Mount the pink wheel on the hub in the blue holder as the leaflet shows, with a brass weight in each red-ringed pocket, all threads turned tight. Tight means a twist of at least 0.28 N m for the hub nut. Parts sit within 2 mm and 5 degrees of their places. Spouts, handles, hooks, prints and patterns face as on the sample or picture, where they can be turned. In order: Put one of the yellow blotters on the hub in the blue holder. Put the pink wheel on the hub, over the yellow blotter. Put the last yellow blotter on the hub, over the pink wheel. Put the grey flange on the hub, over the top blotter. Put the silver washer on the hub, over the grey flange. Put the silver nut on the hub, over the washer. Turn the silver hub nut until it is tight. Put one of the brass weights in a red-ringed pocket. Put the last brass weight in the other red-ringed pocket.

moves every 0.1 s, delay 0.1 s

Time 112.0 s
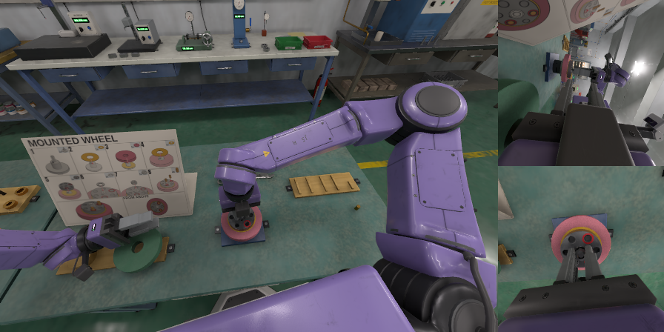C550 R494618302500600500599500511018e575543314 L436612296594500534500400500032e387532251 E486550

R500500500500564500500
R500500500500564500500
R501500500500564500500e502509503
R501500500500565500500
R501500500500559500500
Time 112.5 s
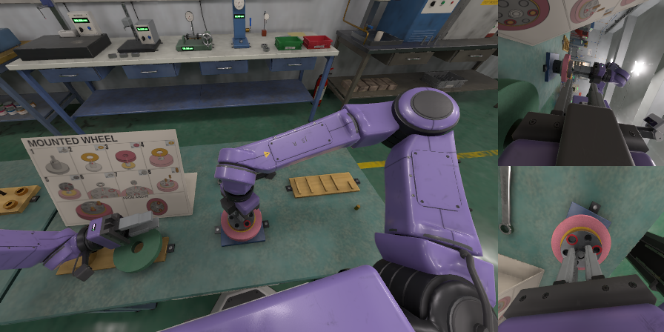C550 R494619302500600500560500420018e575546316 L436612296594500534500400500032e387532251 E486550

R501500500500543500500
R501500500500525500500
R501500500500511500500
hold
hold
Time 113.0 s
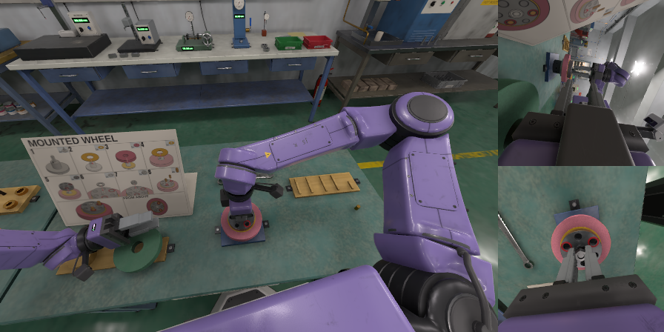C550 R494619302500600500511500401018e576548316 L436612296594500534500400500032e387533251 E486550

R501500500500500500510
hold
R500500500500498500500
R500500499500481500500
R499500499500460500500
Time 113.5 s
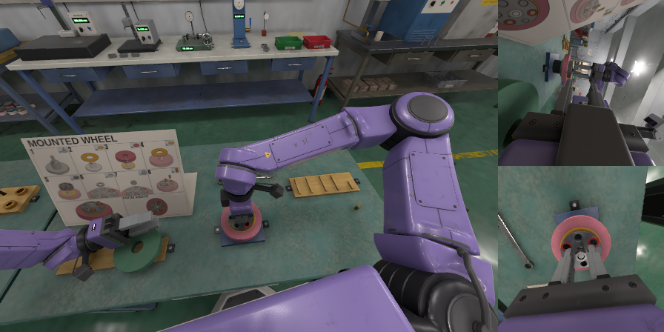C550 R494619302500600500513500401028e576548316 L436612296594500534500400500032e387533251 E486550

R500500500500444500500
R500500500501439500500
R500500500501438500500
R500500500500438500500
R500499500500438500500
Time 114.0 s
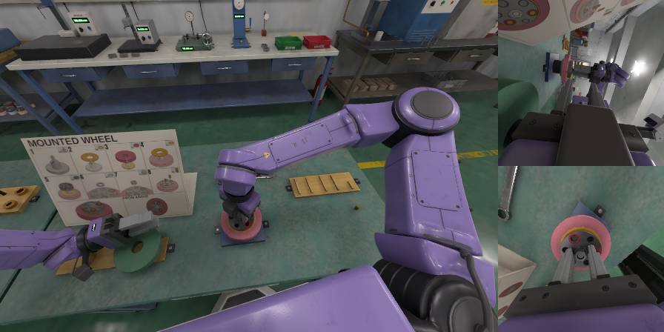C550 R494619302500600500586500449028e575546315 L436612296594500534500400500032e387533251 E486550

R500499500500438500500
R500500500500438500500
R500500500500438500500
R500500500500438500500
R500500500500438500500
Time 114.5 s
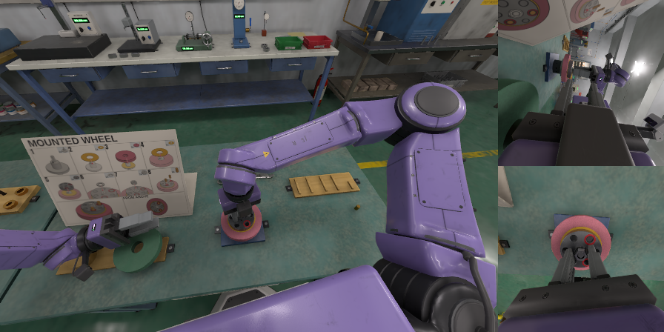C550 R494619302500600500589500545028e575544315 L436612296594500534500400500032e387533251 E486550

R500500500500438500500
R500500500500438500500
R500500500500438500500
R500500500500438500500
R500499500500438500500
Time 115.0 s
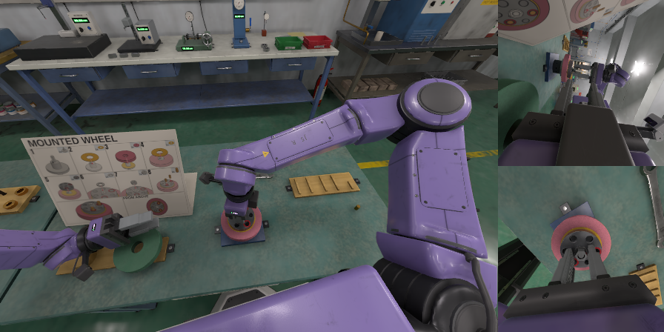C550 R494619302500600500520500598028e574542314 L436612296594500534500400500032e387533251 E486550

R500499500500438500500
R501500500500438500500
R501500500500438500500
R500500500500438500500
R500500500500438500500
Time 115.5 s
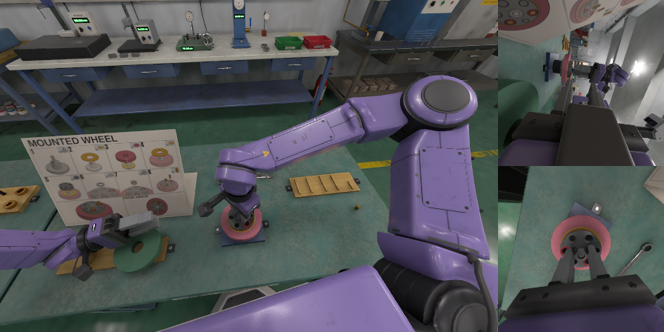C550 R494619302500600500421500561028e574540313 L436612296594500534500400500032e387533251 E486550

R500500500500438500500
R500500500500438500500
R500500500500438500500
R500500499500440500500
R500500499500456500500
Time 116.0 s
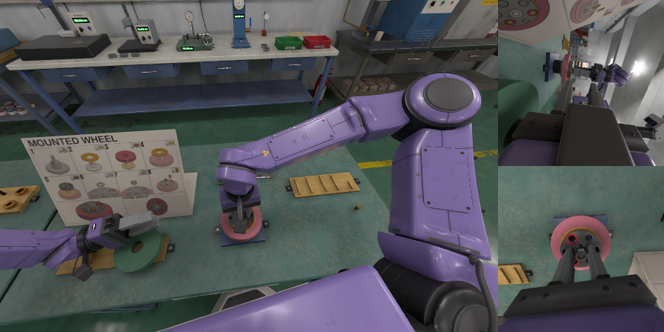C550 R494619302500600500406500466028e574539313 L436612296594500534500400500032e387533251 E486550

hold
R500500500500494499500
R500500500500499500486
hold
R500500500500500500500
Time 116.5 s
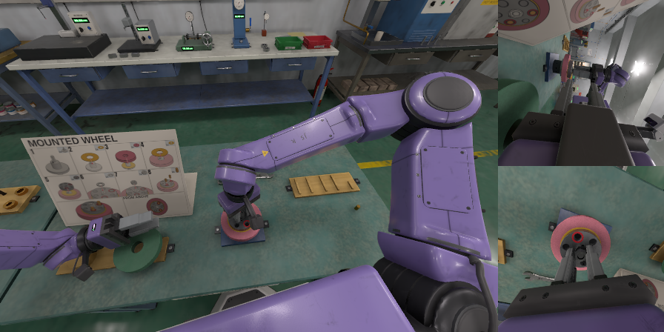C550 R494619302500600500420500440018e574539312 L436612296594500534500400500032e387532251 E486550

hold
R500500500500502500500
R500500500500519500495
R500500500500541500500
R500500500500558500500
R500500500500564500500
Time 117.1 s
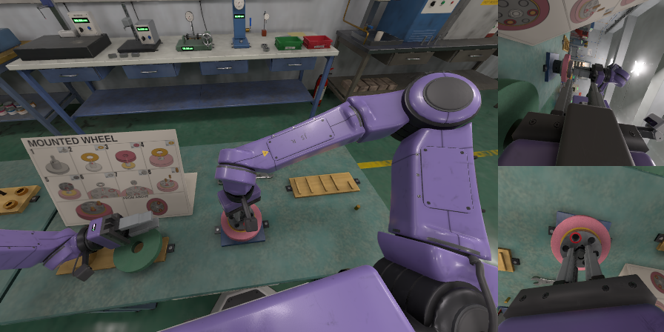C550 R494619302500600500412500452018e574539313 L436612296594500534500400500032e387533251 E486550

R500500500500565500500
R501500500500564500500
R501500500500564500500
R501500500500564500500
R501500500500565500500
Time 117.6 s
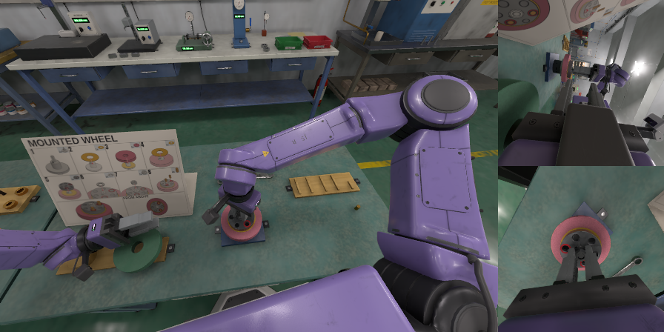C550 R494619302500600500413500550018e574540313 L436612296594500534500400500032e387532251 E486550

R501500500500565500500
R501500500500565500500
R501500500500564500500
R501500500500564500500
R501500499500565500500
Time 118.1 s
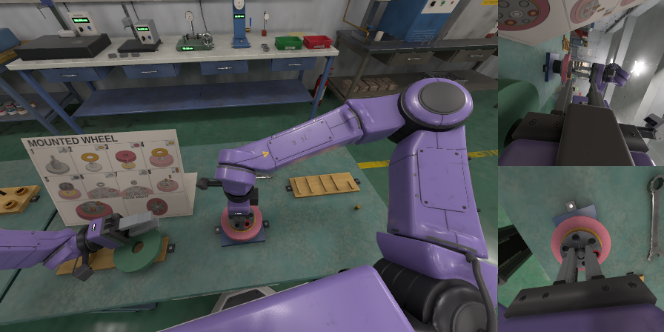C550 R494619302500600500510500599018e574541314 L436612296594500534500400500032e387532251 E486550

R501500499500565500500
R501500499500565500500
R501500499500564500500
R501500499500564500500
R501500499500564500500
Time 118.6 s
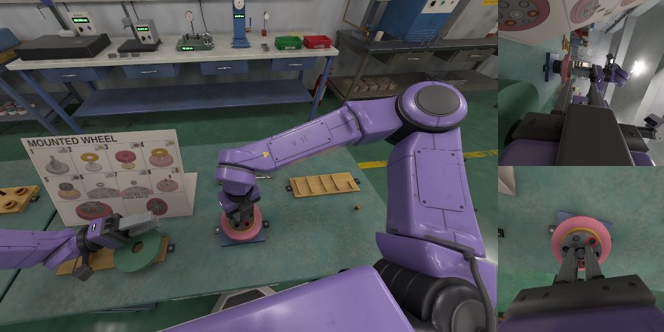C550 R494619302500600500591500541018e575543314 L436612296594500534500400500032e387532251 E486550

R501500499500565500500
R501500499500565500500
R501500499500565500500
R500500499500564500500
R500500499500564500500
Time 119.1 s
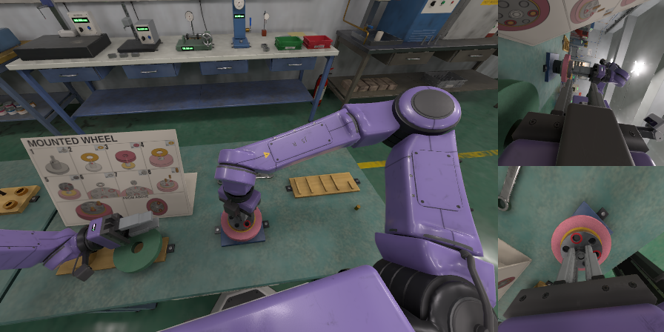C550 R494619302500600500581500441018e575546315 L436612296594500534500400500032e387532251 E486550

R500500499500555500500
R500500499500543500500
R500500499500526500500
R500500499500512500500
hold
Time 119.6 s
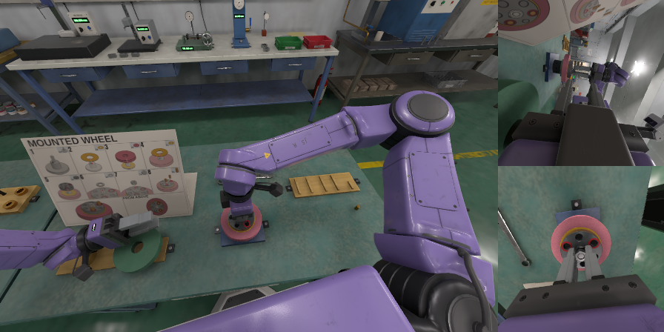C550 R494619302500600500517500402018e575548316 L436612296594500534500400500032e387532251 E486550

hold
R500500499500500500510
hold
hold
hold
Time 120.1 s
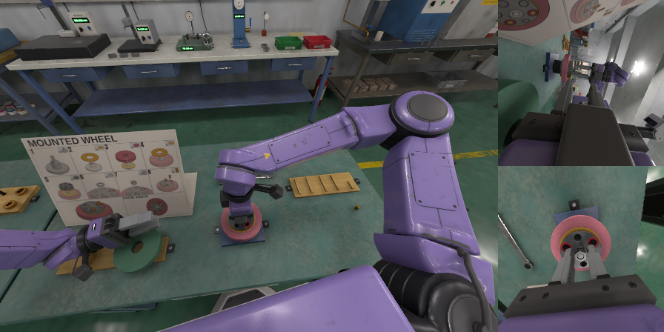C550 R494619302500600500511500401028e575548316 L436612296594500534500400500032e387533251 E486550

R500500501500498500500
R500500501500482500500
R500499500500460500500
R500499500500445500500
R500500500500439500500
